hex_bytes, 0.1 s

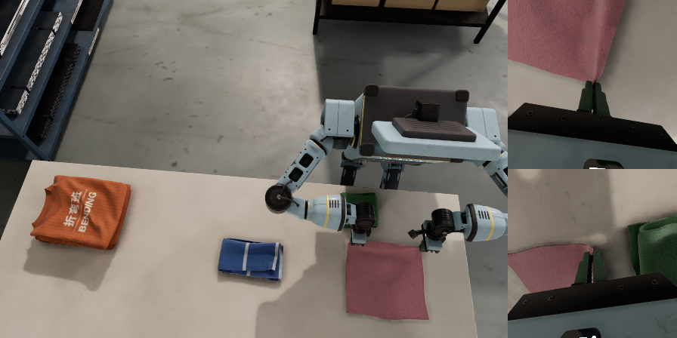R 349 1554 469, -3 99 -17, 10 17 98, 5. L 616 1553 440, -3 99 -17, 11 17 98, 4. Base. Camera 2418, -2 89 46, 100 3 0

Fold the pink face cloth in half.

80876F7A87C67EA804F1980B7777997C78067FEFFF800800800
